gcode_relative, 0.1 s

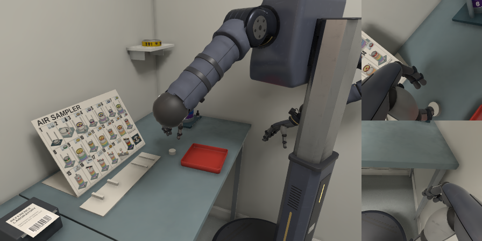R 150 -201 -13, -7 37 -93, 100 -3 -8, 96, tips 15 -12 123, 21 106 124, 4 106 125, -13 107 122, -28 104 102. L 381 267 86, 0 0 -100, -99 -17 0, 43, tips 15 -18 124, 23 -76 125, 7 -76 125, -10 -41 66, -21 -39 59. Camera -404 827 572, 73 -56 -40, -61 -79 -1

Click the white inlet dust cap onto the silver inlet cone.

T2 G91 G1 X-4.6 Y5.9 Z-5.7 A-0.2 B-0.1 C0.7 S43.5
